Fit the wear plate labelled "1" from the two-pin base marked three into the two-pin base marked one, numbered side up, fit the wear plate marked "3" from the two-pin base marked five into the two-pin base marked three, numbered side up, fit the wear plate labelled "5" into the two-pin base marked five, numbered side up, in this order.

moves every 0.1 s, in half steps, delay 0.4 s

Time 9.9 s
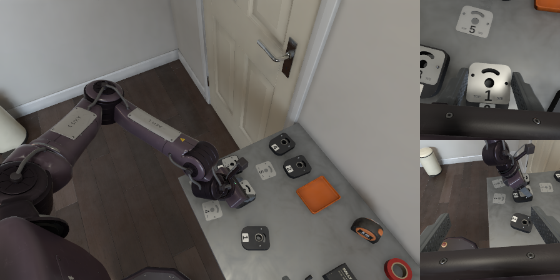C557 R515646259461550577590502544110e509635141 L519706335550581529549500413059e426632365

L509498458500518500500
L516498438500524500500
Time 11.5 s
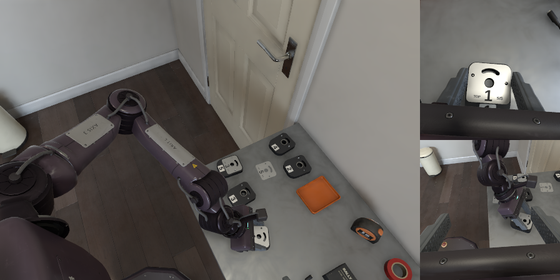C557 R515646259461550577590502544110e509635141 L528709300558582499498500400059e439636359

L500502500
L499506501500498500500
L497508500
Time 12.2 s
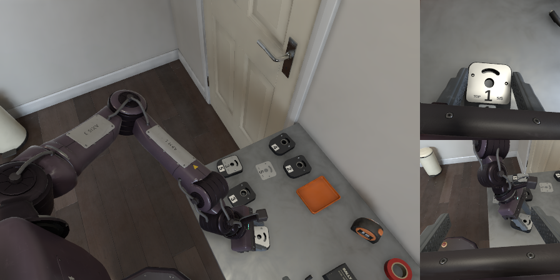C557 R515646259461550577590502544110e509635141 L528710300558582500500500400059e440636359

hold
L497500500500500500510
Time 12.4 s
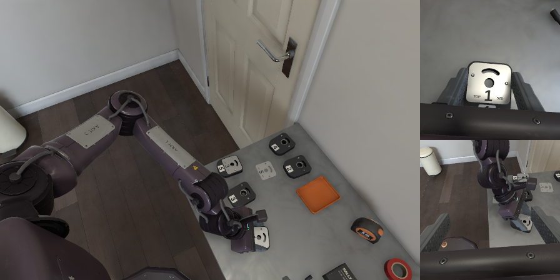C557 R515646259461550577590502544110e509635141 L528711299558582500500500400059e440637359

L497500500500500500505
hold
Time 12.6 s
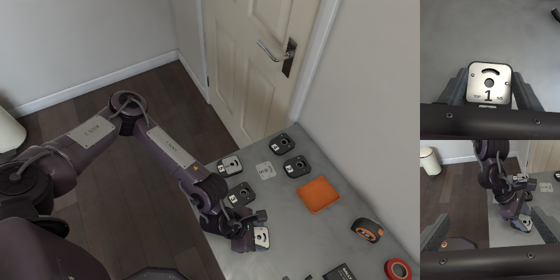C557 R515646259461550577590502544110e509635141 L528711300558582500500500400059e440637359

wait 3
L500496500500500500497
L500486500
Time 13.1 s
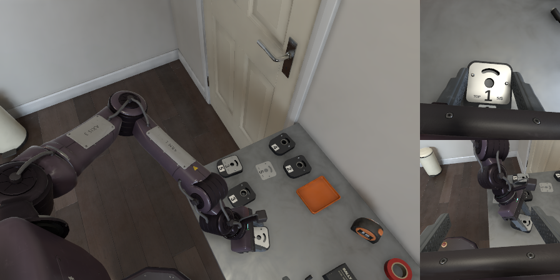C557 R515646259461550577590502544110e509635141 L528711299558582500500500400059e440637359

L498476504500500500497
L490472524500496500500
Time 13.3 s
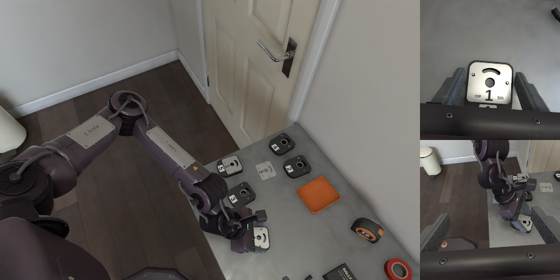C557 R515646259461550577590502544110e509635141 L528711300558582500500500400067e440637359

L483472549500492500500
L476482573501488499500
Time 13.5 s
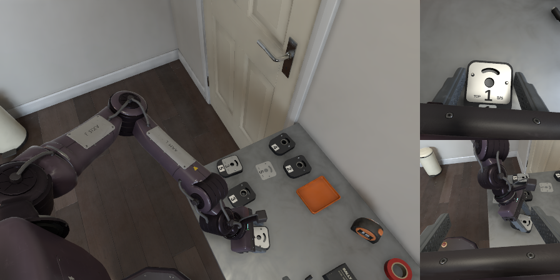C557 R515646259461550577590502544110e509635141 L528711300558582500500500400066e440637359

L471496591501484499500
L469500598500484500500
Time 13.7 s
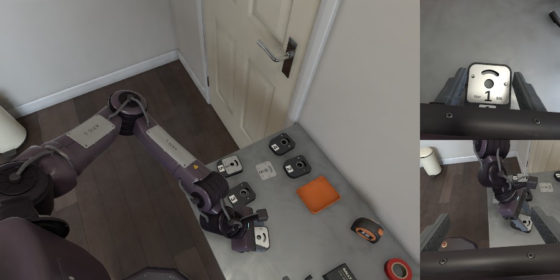C557 R515646259461550578590502544110e509635141 L528709300558582500500500400063e440636359

L468500600499484499500
L469500598499484499500
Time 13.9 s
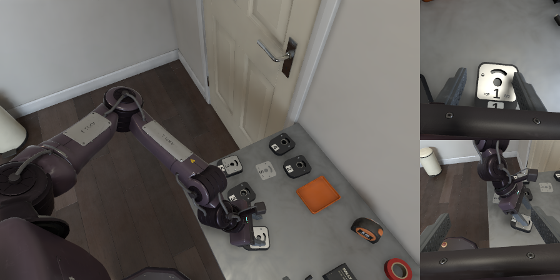C557 R515646259461550578590502544110e509635141 L527707303558582501502500400063e436634361

L468502597501484499500
L468502597501484499500
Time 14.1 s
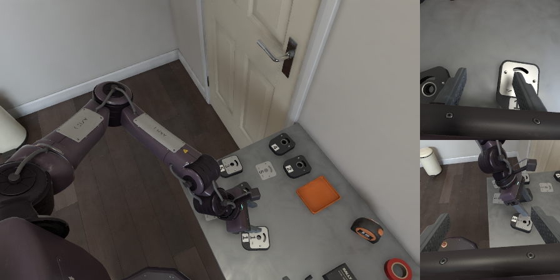C557 R515646259461550578590502544110e509635141 L524705315558581505509501400063e430632364

L468500597500484500500
L472500590500484500500
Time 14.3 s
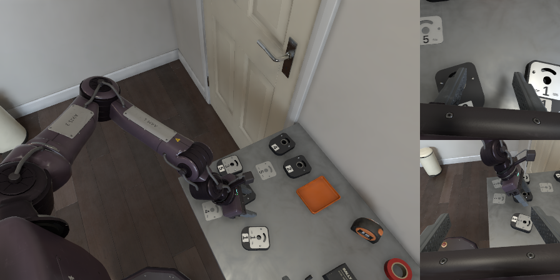C557 R515646259461550577590502544110e509635141 L521705326557581508515500401063e422630366

L476500576501486499500
L482500553501490499500
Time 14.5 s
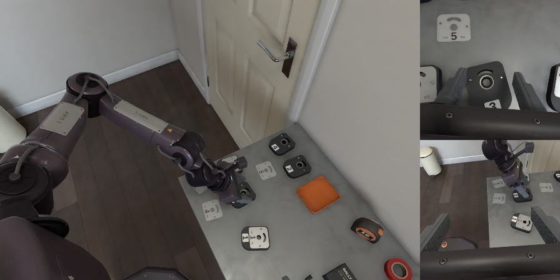C557 R515646259461550577590502544110e509635141 L518706336557581512521500402063e415627367

L489498532
L494498514500498500500
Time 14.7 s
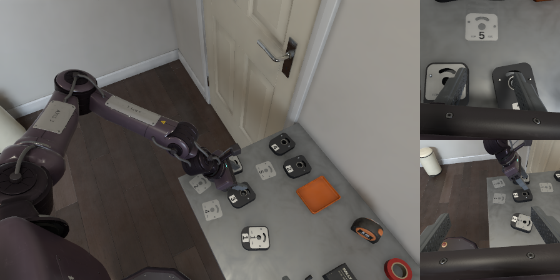C557 R515646259461550577590502544110e509635141 L515706345557581515525500403063e409625368

L497498503
hold
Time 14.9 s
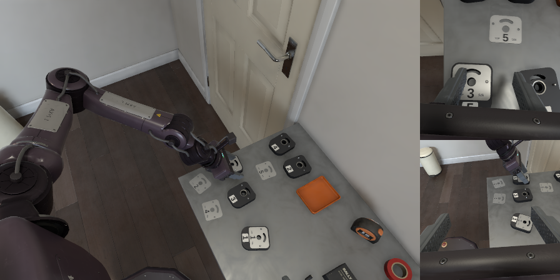C557 R515646259461550577590502544110e509635141 L512706356556581519532500405063e405624368

hold
hold
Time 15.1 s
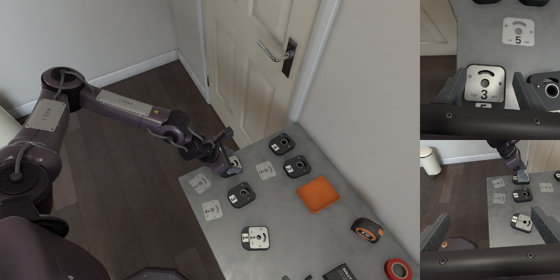C557 R515646259461550577590502544110e509635141 L511706360556581520534500406063e403623368

hold
hold
L500500497
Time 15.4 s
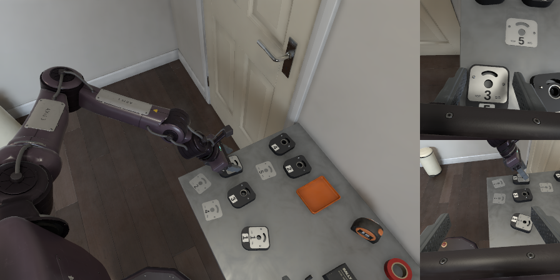C557 R515646259461550577590502544110e509635141 L511706361555581520534500406063e403623368

hold
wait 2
L497506500e511496500
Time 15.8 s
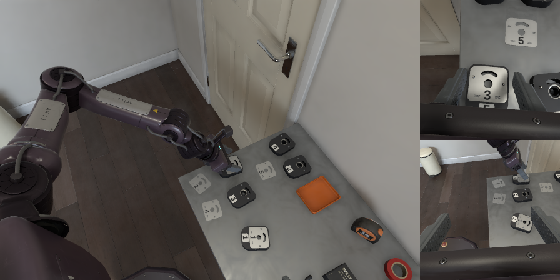C557 R515646259461550577590502544110e509635141 L511706361555581520534500406063e403623368

L496514501e508500500
L497516503
L496514501
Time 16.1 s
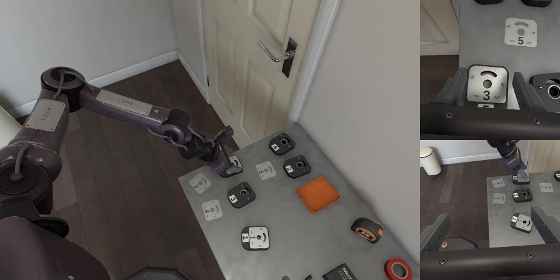C557 R515646259461550577590502544110e509635141 L511706360555581520534500406063e403623368

L497510500500498500500
L499508499
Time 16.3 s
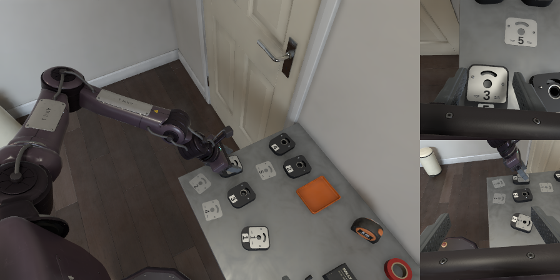C557 R515646259461550577590502544110e509635141 L511707360555581520534500406063e404623368

L499506499
hold
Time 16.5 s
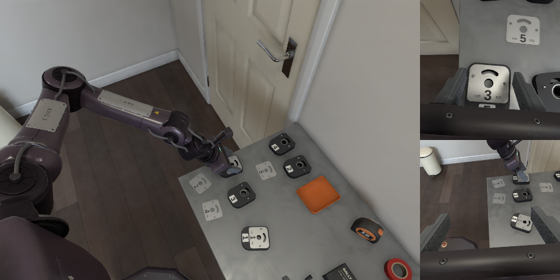C557 R515646259461550577590502544110e509635141 L511708361555581520534500406063e404623368

hold
L499500499500500500482
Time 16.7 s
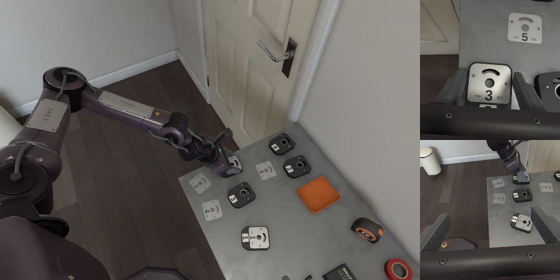C557 R515646259461550577590502544110e509635141 L511710361555581520535500406063e404624368

hold
hold
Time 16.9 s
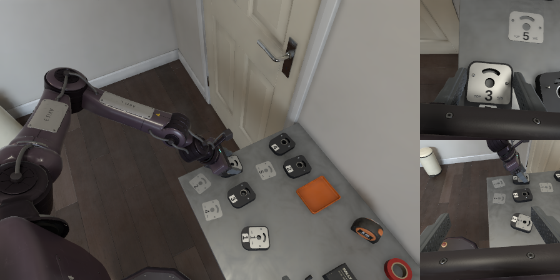C557 R515646259461550577590502544110e509635141 L511711361555581521535500406063e405624368

hold
hold
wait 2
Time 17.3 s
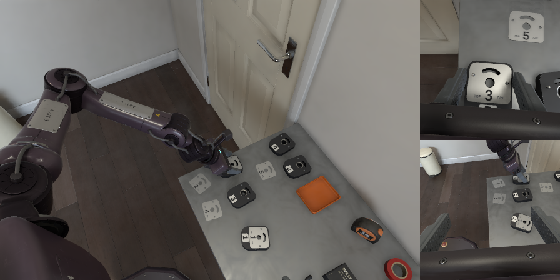C557 R515646259461550577590502544110e509635141 L511711361555581520535500406063e405624368

L499496499
L499490499
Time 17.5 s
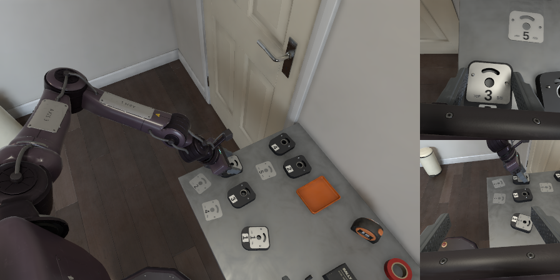C557 R515646259461550577590502544110e509635141 L511711361555581520535500406059e405624368

L500482500
L499478499
L499478499
L497480500
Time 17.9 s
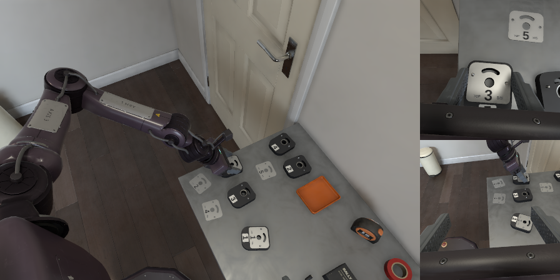C557 R515646259461550577590502544110e509635141 L511711361555581520535500406059e405624368

L500486500
hold
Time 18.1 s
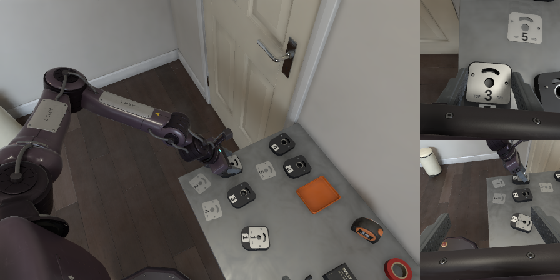C557 R515646259461550577590502544110e509635141 L511709361555581520535500406059e404624368

hold
hold
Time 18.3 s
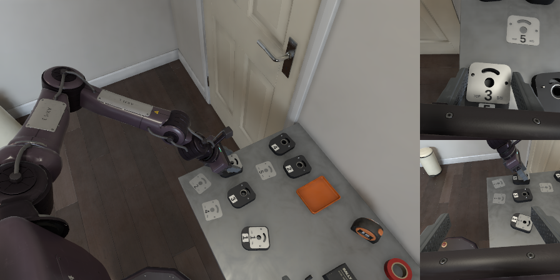C557 R515646259461550577590502544110e509635141 L511707361555581520535500406059e404623368

L502498490
L505498479500498500500
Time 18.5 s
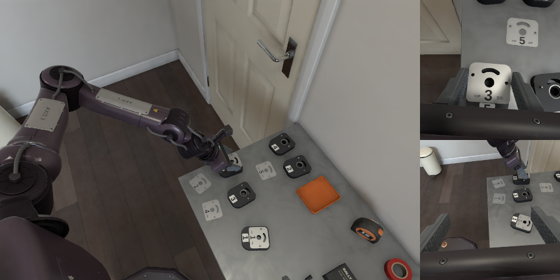C557 R515646259461550577590502544110e509635141 L511706361555581520535500406059e403622368

L509498461500494500500
L515498444500490500500
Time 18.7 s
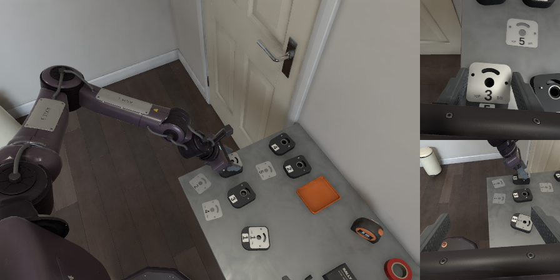C557 R515646259461550577590502544110e509635141 L511706361555581520535500406059e404623368

L523500428501486501500
L526500420501486501500
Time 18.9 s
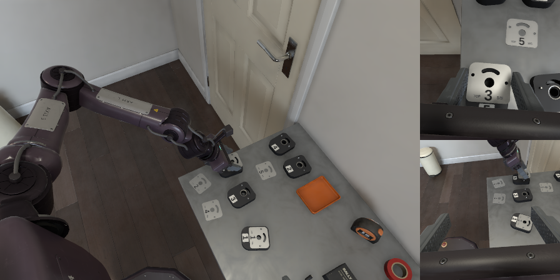C557 R515646259461550577590502544110e509635141 L511706360555581520535500406059e404623368

L524502427500486500500e575528489
L518506441500488500500e565524487
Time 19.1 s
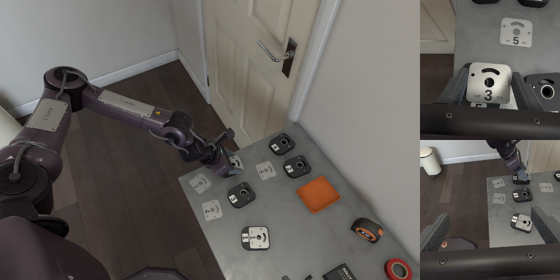C557 R514646259461550577590502544110e509635141 L512706358555581521536500407059e406624368

L509510463501492499500e543518490
L502514482
